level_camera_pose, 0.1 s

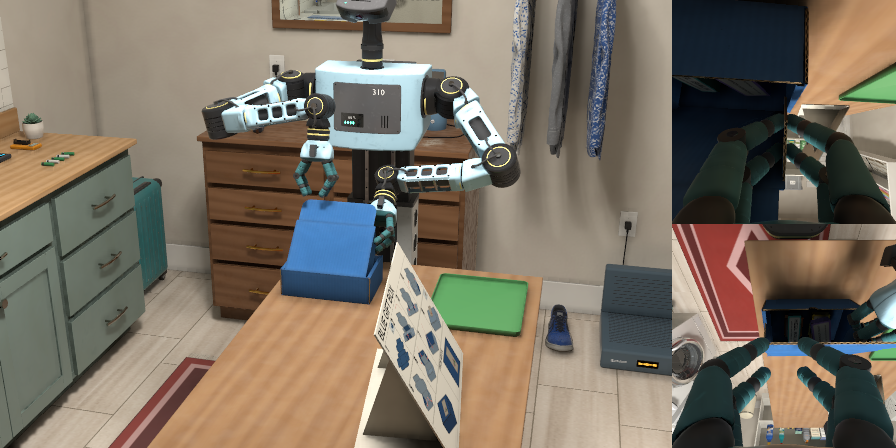R -62 748 2187, -7 97 -24, 97 0 -26, 29, tips 19 -23 131, 19 22 131, -19 23 131, -19 -23 131. L 89 864 2099, -21 50 -84, 97 4 -22, 0, tips 18 7 129, 19 -5 130, -19 -5 130, -19 6 130. Base. Camera 1842, 0 36 93, 100 1 0
R484687797493597476597500474029t500500500i500500500m500500500r500500500 L522716775479550416597504478000t500500500i500500500m500500500r500500500 B500500500

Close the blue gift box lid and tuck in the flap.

R496689796494597475597500474029i500501500r500499500 L522716774479550416597504478000t500472481i500541462m500542461r500460463
